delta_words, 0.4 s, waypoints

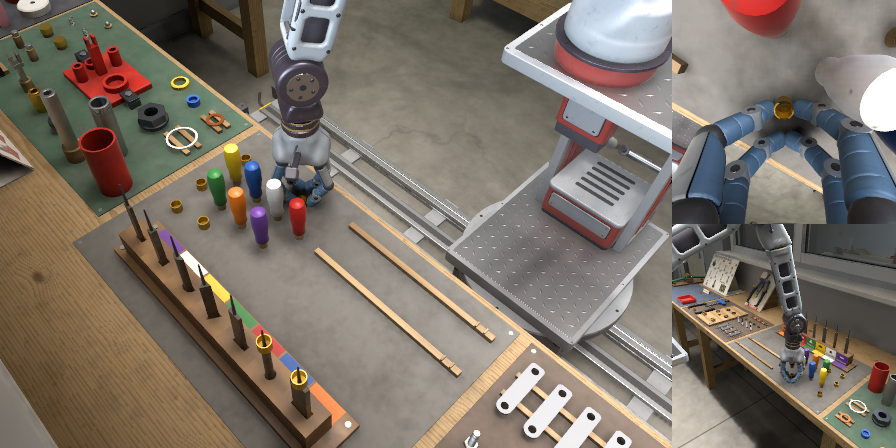R -53 769 691, -1 100 -1, -99 -1 11, 14, tips 18 -15 146, 18 15 146, -18 7 147, -18 -5 147. Camera 786, 0 78 63, 100 0 0

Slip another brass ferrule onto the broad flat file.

R up 5 close 14t500512494i500481492m500481490r500520489
